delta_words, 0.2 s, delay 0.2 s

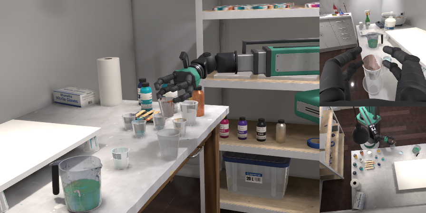R 8 294 1264, -60 24 -76, -79 0 62, 44, tips 18 -31 146, 18 30 146, -18 31 146, -18 -31 147. Camera 511, -1 26 97, 100 5 0

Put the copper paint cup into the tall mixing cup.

R down 44 tipnear 1 tipleft 1 open 1i500500500m500483496r500516497
